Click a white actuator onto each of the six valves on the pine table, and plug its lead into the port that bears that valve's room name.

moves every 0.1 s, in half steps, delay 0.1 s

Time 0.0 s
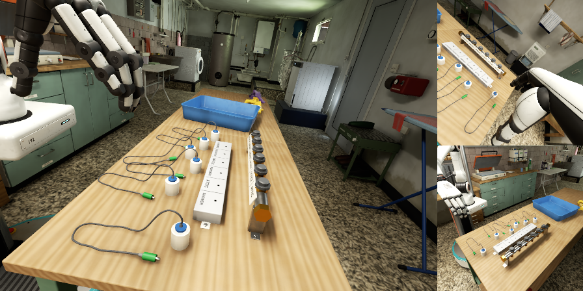C525 R450522334500600501600500509136t521485675i530648677m506649678r482650673l460647646e346430395

hold
B502505500
B508516500
B515530500
B520541500
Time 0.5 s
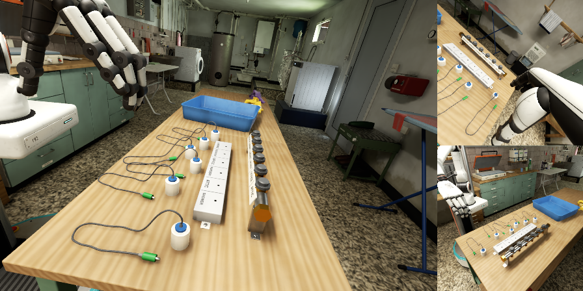C525 R452522338500600502600500509136t521484675i530648677m506649678r482650673l460647646e347430397

B521545500
B520543501
B516534501
B509519500
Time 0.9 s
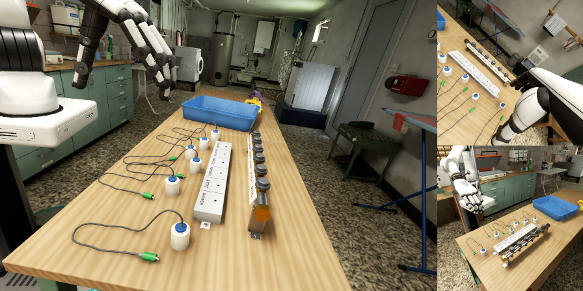C525 R460522361500600501600500509136t521484675i530648677m506649678r482650673l460647646e355430420

hold
hold
hold
hold
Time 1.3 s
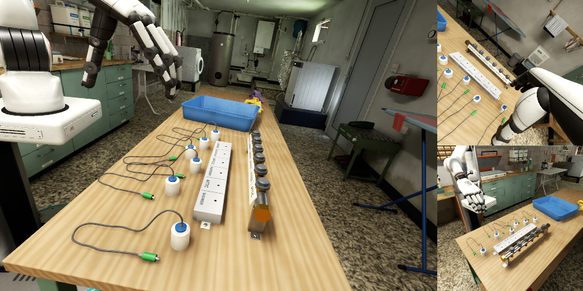C525 R460522361500600501600500509136t521484675i530648677m506649678r482650673l460647646e356430422

hold
hold
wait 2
Rr500499500
Ri502500500m501500500r500474501l501492504
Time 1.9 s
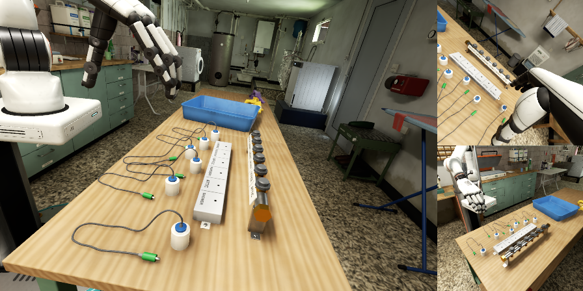C525 R460522361500600501600500509136t521485675i530648677m506649678r482649673l460647646e356430421

Ri503500500m502500500r501432485l504456508
Ri503500500m503500500r503413443l509416484
Rr503442428l509421443
Rr502480442l506461435
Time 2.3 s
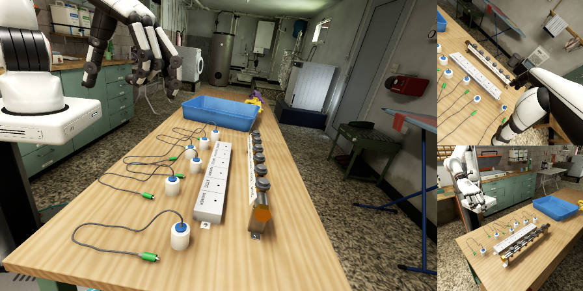C525 R460522361500600501600500509136t521484675i533648677m509649678r485558619l469561628e356430422

Rr501498480l502493461
Rr500500497l500503489
R500500503t500502501i500495501m500498500r500500497l501501495
R507500523503498503500t500507501i500489501m500492500
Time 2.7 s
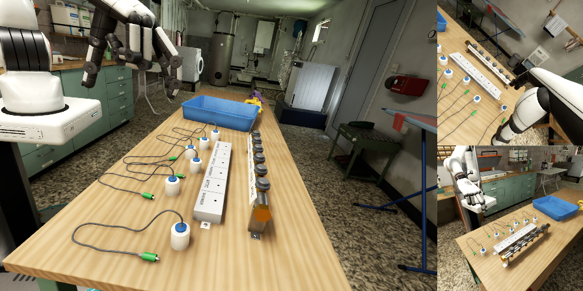C525 R460523361500600501600500509136t521484675i533647677m509649678r486557598l470556588e356430422

R517502546505498506500t500513501i500486500m500488500
R527508572508498512500t500514501i501489500m500488500
R532514590512498516500i501489500m500488500
R537518598513500521500i500487500m500488500
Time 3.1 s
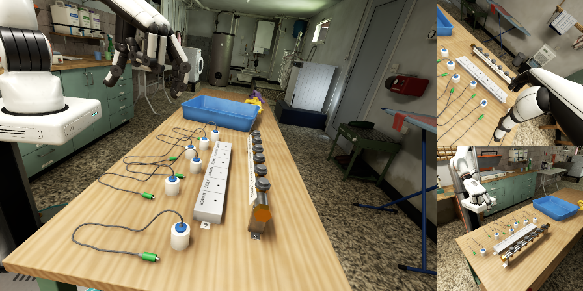C525 R464524373493600505599507510115t521497677i534632678m509636678r486557594l470556585e356430421

R538522600512502522500t500500498i500488500m500488500
R538526600510504523500t500501498i500488500m500488500
R535528600507506523500t500508499i500488500m500488500
R537530601504510523500t500511500i500488500m500488500
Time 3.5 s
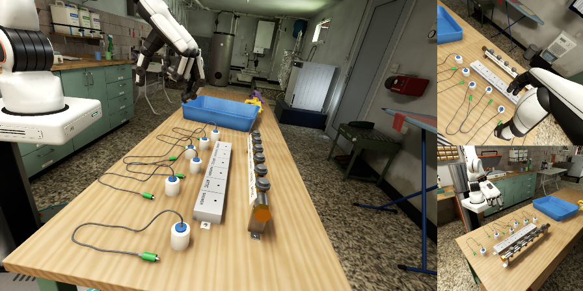C525 R471529396475596513597524509094t522502677i534616678m509620678r486557594l470556585e362430417

R535530600500512521500t500512500i500490500m500488500
R536532597496512520500t500512500i500495500m500489500
R535534600495514518500t500511500i500497500m500495500
R537534601492518515500t500511500m500497500
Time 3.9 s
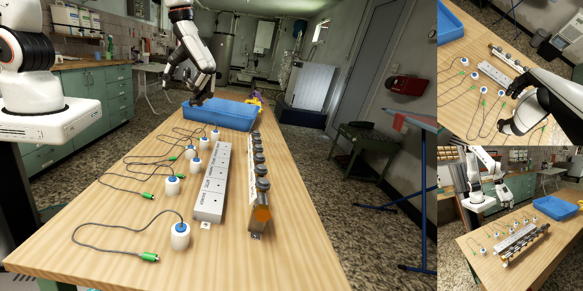C525 R479537420458590514591542499064t522519677i534604678m509604678r486557594l470556585e378432417

R535534600489520512500t500505500
R534534598485520508500t500510499i499494499m500493499r500501498l500500498
R533536600486522505500t500501500i500499500m500499500r500500499l500500499
R531538598484524501500t500501500
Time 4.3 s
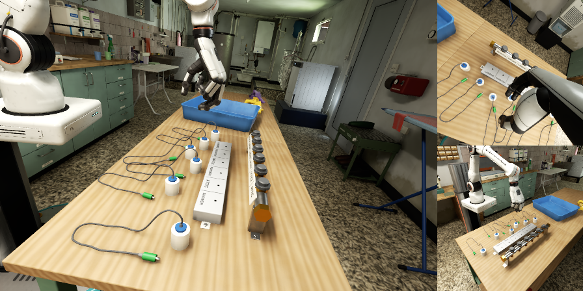C525 R487545442453587511585549480050t522529676i533600678m509600677r486557593l470556584e391436423

R531538595483524496500t500501500i500503500
R531538595482526492500
R531540595484528488500i500501500
R529542595484528482500
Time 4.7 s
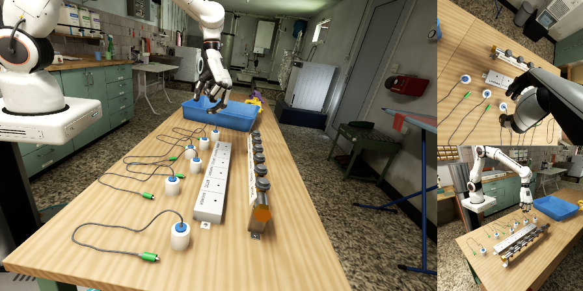C525 R493553460457590508581542460052t522529676i533603678m509602678r486557593l469556584e400440431

R529542592484528479500
R527544591486528475500
R527548591487530471500
R525548585491530465500
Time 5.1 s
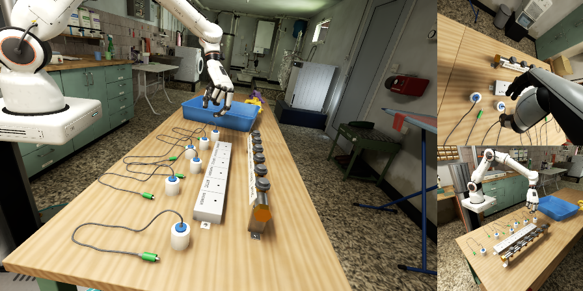C525 R501563481473596503576523439052t522529676i534603678m509603678r486557593l469556584e407449445

R523548574492528464500
R515542553495522470500
R508534533496518477500
R504518513499510487500
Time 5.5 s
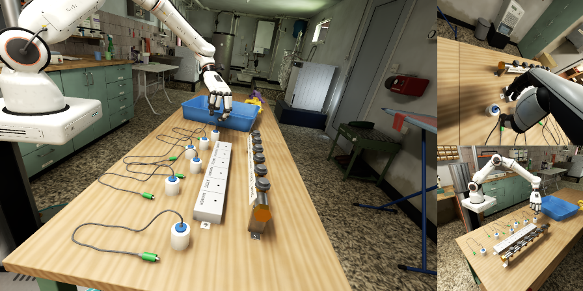C525 R507574496498600499564501423052t522529676i534603678m509603678r486557593l469556584e411460460

hold
R499496496501500499500
hold
R499498499
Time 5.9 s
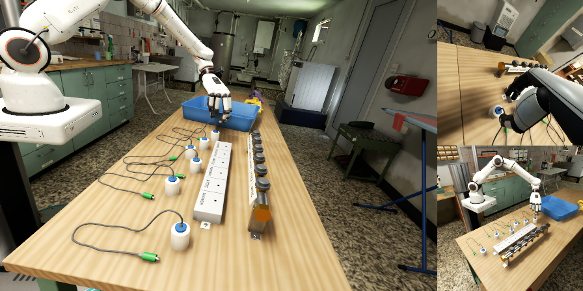C525 R507575496500600500563500422052t522529676i534603678m509603678r486557593l469556584e411461461

hold
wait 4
R496496496
hold
hold
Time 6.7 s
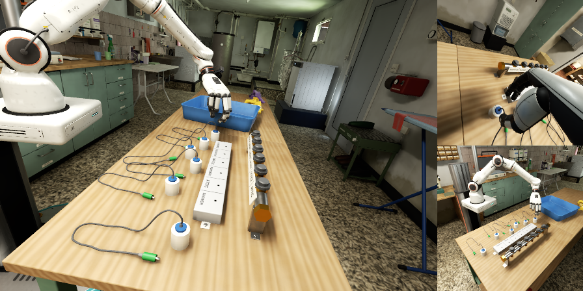C525 R507575496500600500563500422052t522529676i534603678m509603678r486557593l469556584e411460461

hold
R497522500t500501500i500499500
R496548501t500505500i500498500m500497500
R494568503t500501500m500498500
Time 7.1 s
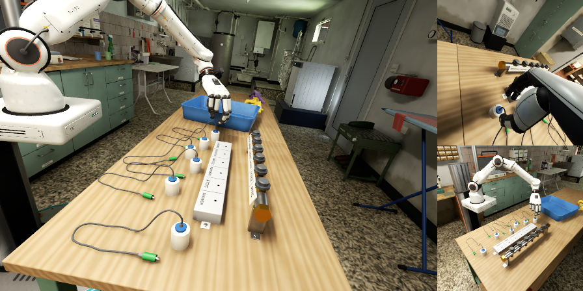C525 R507580496500600500563500422050t522531676i534602678m509602678r486557593l469556584e413463462

R496570501t500506499i500497499m500497499
R497558500t501519496i499490498m500490497r500501497l501500497
R499542499t500502500i500499500m500498500r500501500l501500500
R499520499t500509499i500495500m500495499r500501498l501500498
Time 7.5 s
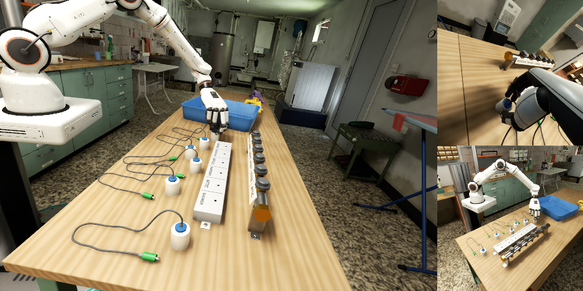C525 R506592496500600499563500422032t522542674i533596677m509595676r486557592l470556583e416468465

Rt500498501i500501501m500501501r500500501l500500502
Rt500502500r500500499l500499500
Rt500503500m500499500r500500499l500500499
Rt500506499i500497500m500497500r500500498
Rt500507499m500496500r500500498l501501498
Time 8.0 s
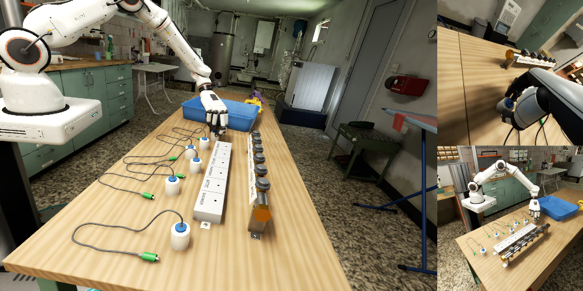C525 R506594497500600500563500422035t522540676i534597678m508596677r486557590l470556582e416469465

Rt500508498i500496499m500495499r500501498
Rt500509498i499495499m500494499l501500498
R499494499t501510498i499495499m500493499r500500498l500500499
R499472499t501511498i499494499l500500499
R500444497t501513497m500493498r500500499
R506416489t501515496i499493498m500492497
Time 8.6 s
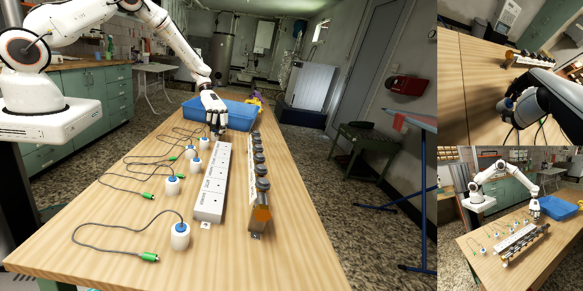C525 R506591497500600500563500422034t522540676i533596678m508595678r486558588l470556580e415466464

R514404477
R532408458t501517496i499492498m500491497r500501499l500500499
R547422439
R558436427t501519495i499491498m500490497
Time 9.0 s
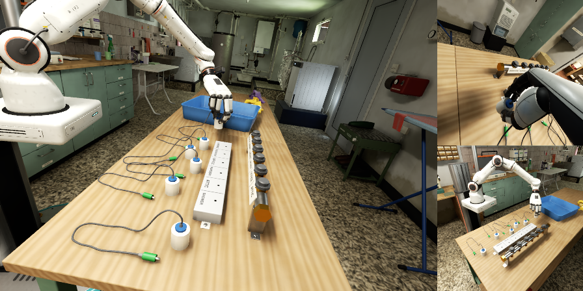C525 R510574492500600500563500423034t522540676i533596678m508595678r486558588l470556580e412460459

R561442424
R561446424t501520495i499490498m500489497r499500499
R561452424t501521494i499489497m500488496l501501499
R560466423t501522494
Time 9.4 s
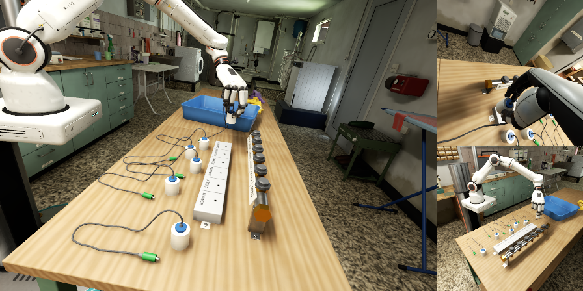C525 R524561476499600500563501423033t522541676i534595678m508595678r486558587l469556579e415457450

R559482425t501524493i498488497m500487495r500500499
R546496440
R531502459t502526492i498487497m500486495
R514502480
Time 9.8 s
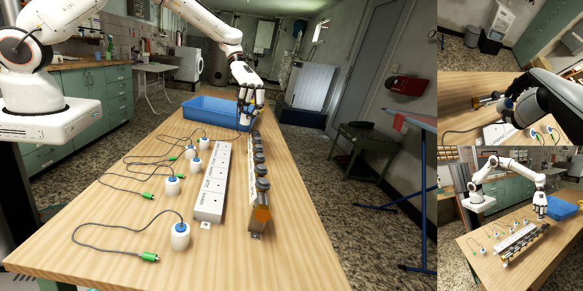C525 R537557460499600500563501423033t522541676i534595678m509595678r486558586l470557578e422461444

Rt502528492m500485495r500501499l500500499
Rt502529491i498486496
Rt502530490i498485496m499484494
hold
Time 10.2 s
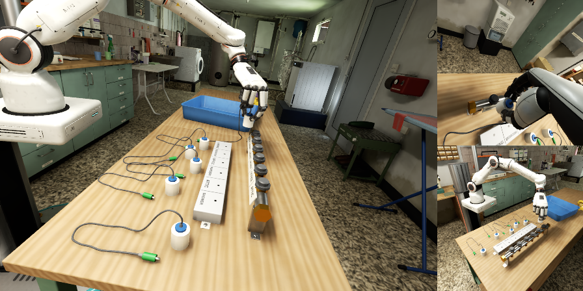C525 R538557459500600500563500423032t522541676i534594678m509595678r486559585l469557577e422461444

Rt503532490i497484496m499483494r500500499l501500499
hold
Rt503534488i497483495m500482493r500500499
R503496497t503535488i497482495m500481493
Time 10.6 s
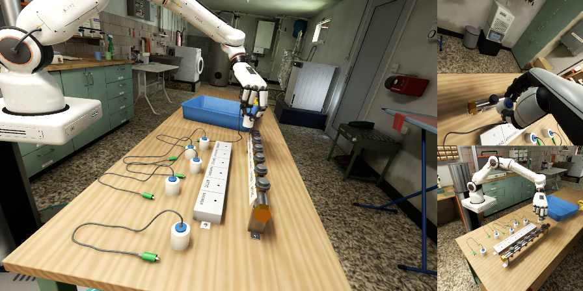C525 R538557459500600500563500423032t522541676i534595678m508595678r486559584l469557576e422461444

R523498498499500501500
R543504497497500503500t503537487i497481494m499480492r500501499l500501499
R546514497496500504500
R538520498t504539486i497480494m499479492r499501498
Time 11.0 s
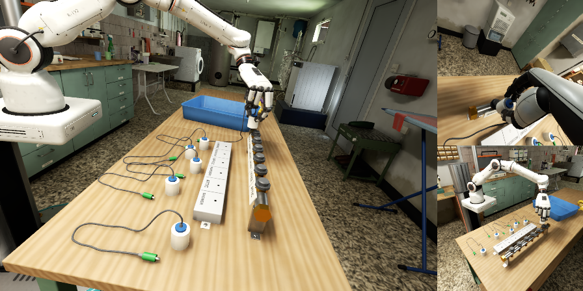C525 R545558459498600498563500422032t522541676i534594678m508595678r486559584l469558576e426466445

R521522500497500500500
R506524497t504541484i497479493m500478491l501500499
R499524499t504542484r500500499
R497524500t504543483i497478493m500477491
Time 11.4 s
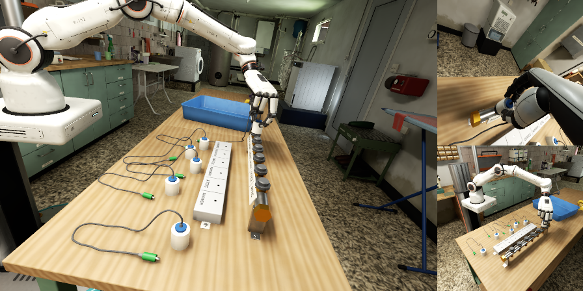C525 R549563459497600496563499422032t522541676i534594678m508594678r485560582l469558575e431475446

R497534497r500501499l500501499
R497538497t505544483i497477493r500501499
R496534496t505545482m500476491r500501498
R497528497t506546481m500476490l501500499
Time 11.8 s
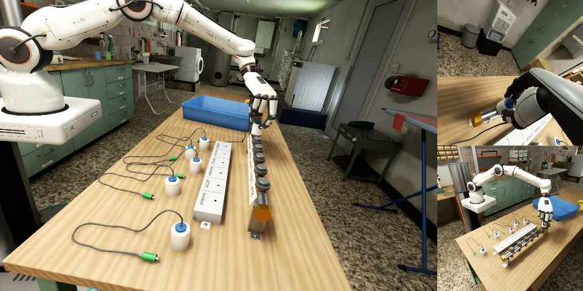C525 R549565459498600497563498422031t521541676i534593678m508594678r486560581l469559574e432476446

R497516497t506547480i496477492m499475490
R497502497
R497496497
R497492497
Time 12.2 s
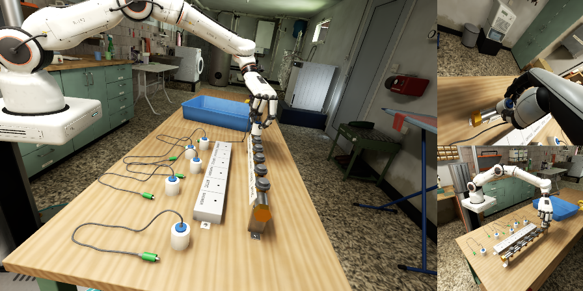C525 R549565459497600497563499422031t521541676i534593678m508594678r486561580l469559573e432476446

Rt505546482i497477493m500476490r500501499l500500499
R497492497t505544483i497478493
Rt505543484m500477491
Rt504541485i496480494m500478492
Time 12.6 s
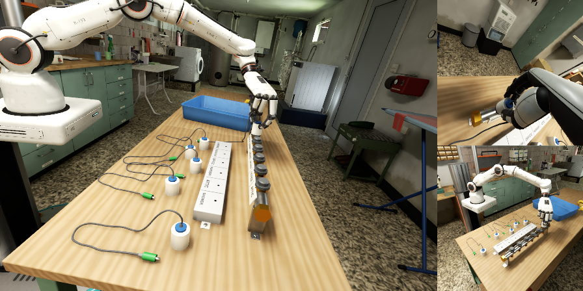C525 R549565459497600497563499422031t522541677i535593678m508594678r486561579l469559572e431475446

Rt504539486i496481494m500479492
Rt503537487
Rt503536488i497482495m500480493
R497496497t502525492i498488496m500487494r500499502l501499502
R497498497t501505498i499500499m500499498r500496505l501497508
Rt500491500i499509500m500508499r500497511l501498507
Rt499489500i499510500m500509500r500498507l501498509
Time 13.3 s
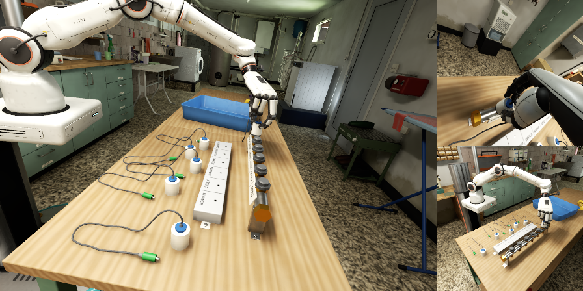C525 R549565459498600497563499422034t522539676i534595678m509595678r486558584l469557577e431475446

Rt499489500i500509500m500509500
R497500500t500495500i500503500m500503500r500500503
Rt500499500l500500502
Rt500501500i500499500m500499500r500500503
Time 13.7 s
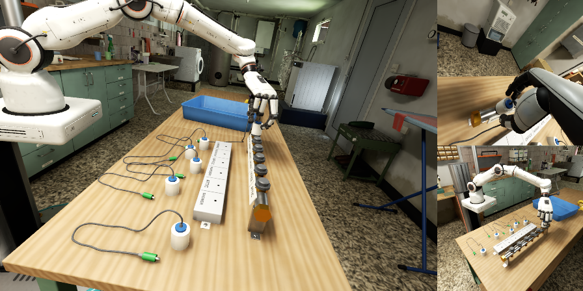C525 R549564459498600496563499422054t521529676i534604678m509604678r486558591l470555584e431475446

R497500500i500499500m500499500r500500503
hold
hold
hold
R497472497
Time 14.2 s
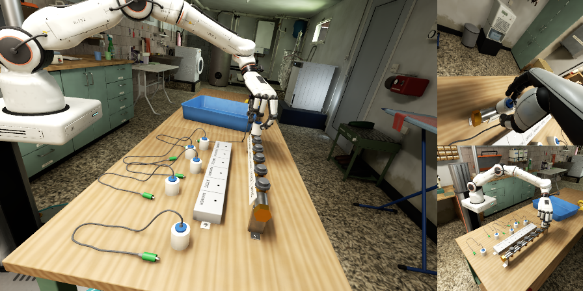C525 R549565459498600496563499422052t521529676i534603678m509603678r486557594l469555585e431475446

R496444498
R487418501501502499500
R469414504
R439434509500508500500
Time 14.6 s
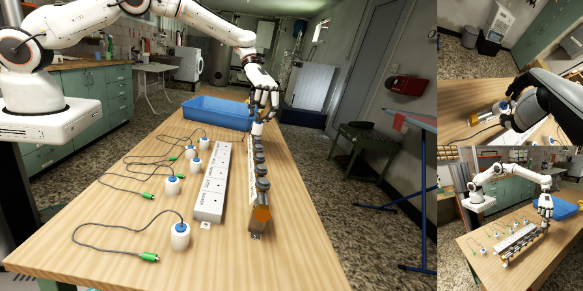C525 R548555459498600497563499422052t521530676i534603678m509603678r486557594l469555585e429471446

R410468516501514499500
R397504520503514500500
R396526518501514501500
R401548516501514501500
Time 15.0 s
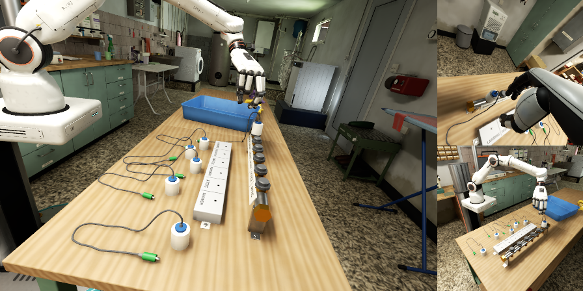C525 R528547463500600499555499417052t521530676i534603678m509603678r486557594l469555585e414454445

R410560516501512501500
R414570515501512501500
R420574512501512501500
R424572511501510501500
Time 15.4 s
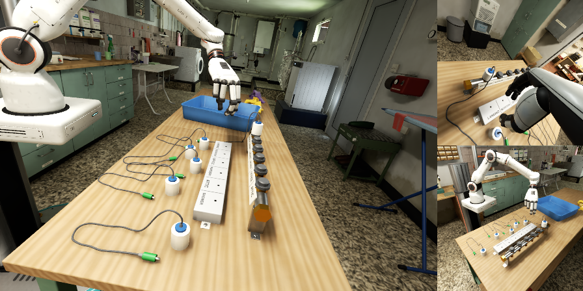C525 R511559467500600499548499413052t521530676i534603678m509603678r486557594l469555585e409450447

R433564512501508501500
R446552508500508500500
R464534505
R482516500500502503500
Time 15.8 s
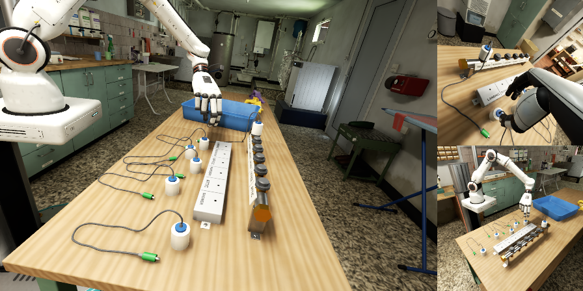C525 R497573469501600500542499409052t521530676i534603678m509603678r486557594l469555585e406450450

hold
hold
hold
hold
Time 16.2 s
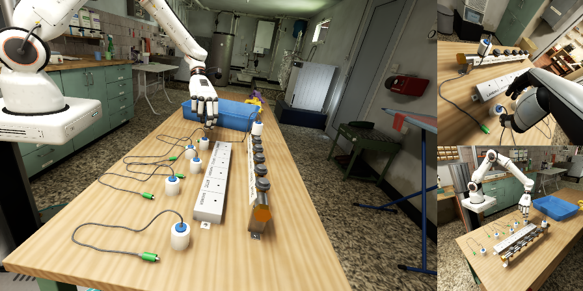C525 R495575470500600499541499409052t521530676i534603678m509603678r486557594l469555585e406450450

hold
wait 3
R500522497t500501500i500499500m500499500
R501548499t501509499i500496499m500496499r500500498l501500498
R501566499t500501500i500499500m500499500r500499500l501500500
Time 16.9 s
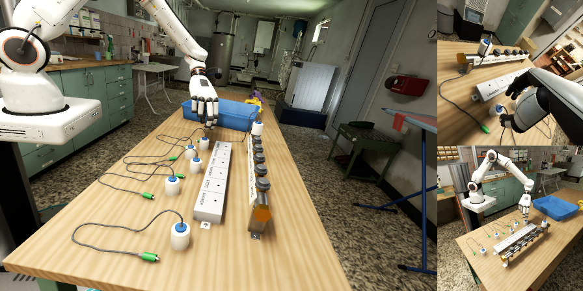C525 R495577470500600499541500409052t521530676i534603678m509603678r486557594l469555585e407451451

R500568500t501514498i499493499m500493499r500500498l501500498
R499560499t500498501i500500501m500500501r500500501l500500501
R499542499501500499500t500507499i500497499m500497499r500500499l500500499
R497520497t499493501i501502501m500503501r500500501l500500501
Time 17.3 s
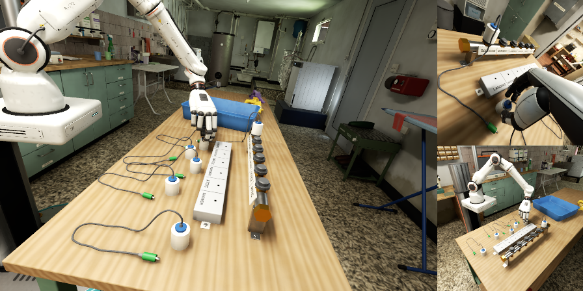C525 R495593470500600499541499409040t522538676i533599678m509599678r486557593l470555584e414459455

hold
hold
Rt500502500i500497500m500497500
Rt500509500i500493500m500491500
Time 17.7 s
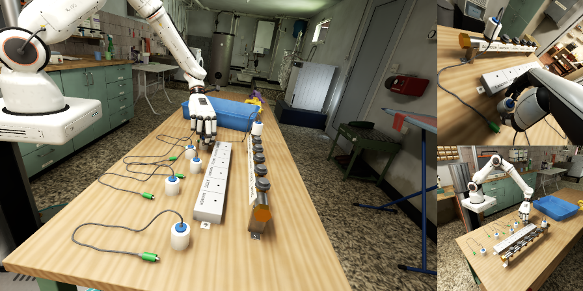C525 R495594470500600500541500409046t521533676i534600678m509600678r486557594l470555584e414459455

Rt500511500m500489500
Rt500504500i500494500m500500499
Rt501509498i499494499m500495498
Rt503530490i498485495m499485493r499500497l500501497
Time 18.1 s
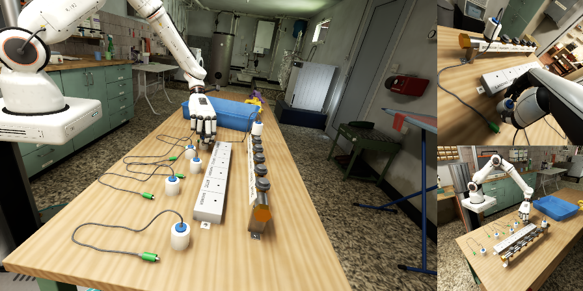C525 R495594470500600500541500409035t521538677i534594679m509596678r486557594l470555584e414459455

Rt505547481i496476491m499475490r500500496l501500496
Rt504540485i497480493m499480492r500500496l501501496
Rt504538486r500500496l501501496
Rr500500496
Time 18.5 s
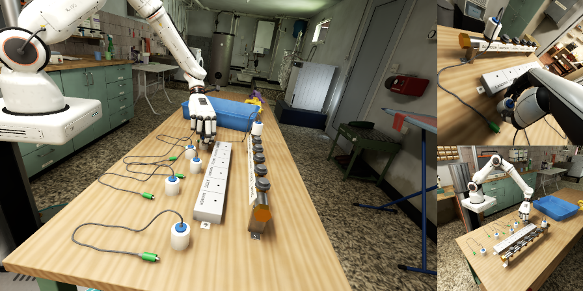C525 R495595470500600500541500409032t522540676i534593678m508594678r486557590l470556581e414459455

Rt503536487i497481494m500481493r500501496l500501497
Rt503534487i497482494m500482493r500501496l500501497
Rt503533488m500483493r500501496l500501497
R499494499t502532489i498483495m500484494r499501496l500501497
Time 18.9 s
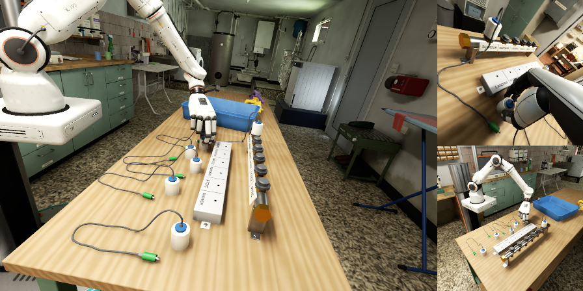C525 R495594470500600500541500409032t522540676i534593678m509594678r486558584l470558576e414459455

R499472499r499501497l500501497
R499446499m499483494r499502498
R499420499t503534488i497482494m499482493r500502498
R497404497
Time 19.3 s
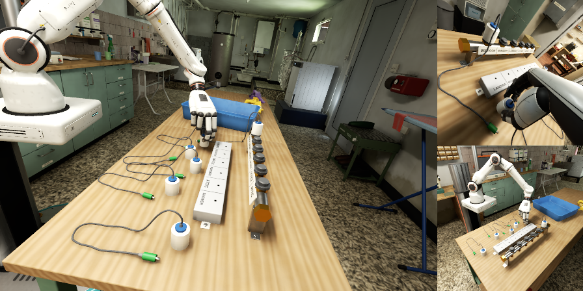C525 R495587470500600500541500409032t521540676i535593678m509594678r486559581l469559573e410454453

R497396497t503538486i496480494m499480493r500502499
R500394497t504543483i496478492m499478491
R503396495t504545482i496477492m499477491
R510396491500498500500t504544482
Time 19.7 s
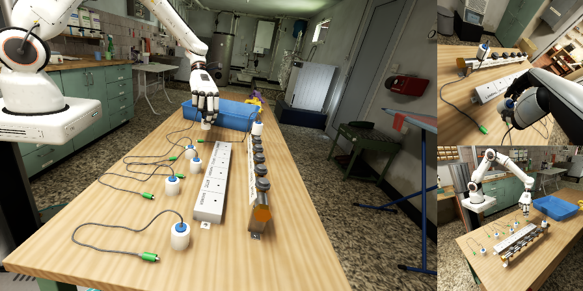C525 R495567470500600500541500409032t522540676i534593678m508594678r486561580l469559573e404448448

R522400480500494500500
R537408470499490501500t504543483i497478492m500479491
R558428457499486501500
R572454449500482500500t504541484i497478493
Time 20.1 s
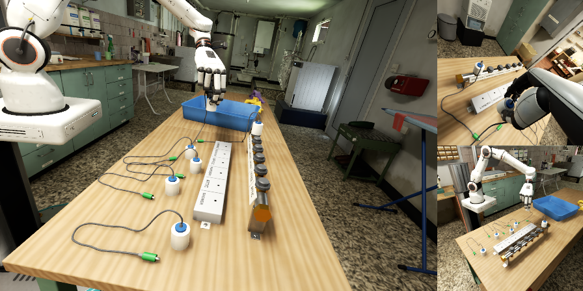C525 R502544465500600500547500411031t522540676i534593678m508594678r486561580l469559573e399443442

R580484442500482500500
R580510442500484497500
R577536445500486497500t503540485i496479493m499480492
R571550450500488497500
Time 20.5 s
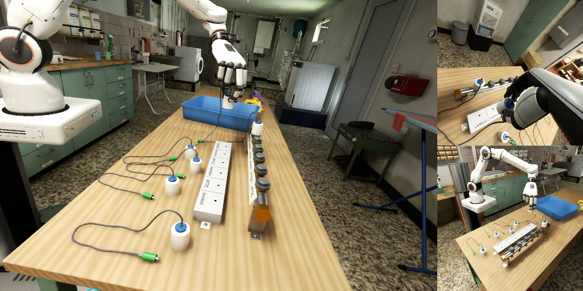C525 R518542455499600500556501417031t522540676i534593678m509594678r486561580l469559573e405445439

R564558454500492497500
R556556461499494496500
R543544470499496496500
R530530479
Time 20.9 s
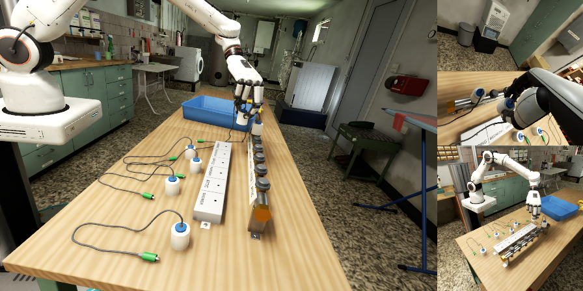C525 R532553445499600500562501422032t522540676i534593678m508594678r486561580l469559573e415452437

R513516488500498497500
hold
hold
R499498501500500497500
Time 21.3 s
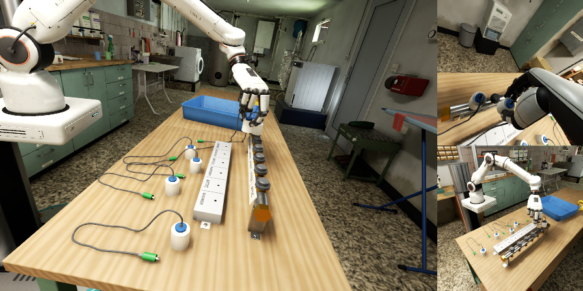C525 R536558442499600500563500423032t522540676i534593678m508594678r486561580l469559573e419455436

R500498500
hold
hold
hold
R522500494
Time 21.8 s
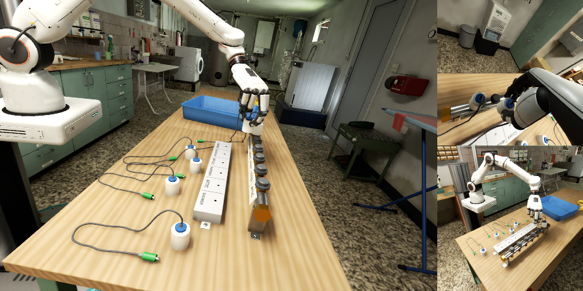C525 R536558442500600500563499423032t522540676i534593678m508594678r486561580l469559573e419455436

R543504491
R549514489
R540518491
R524522494
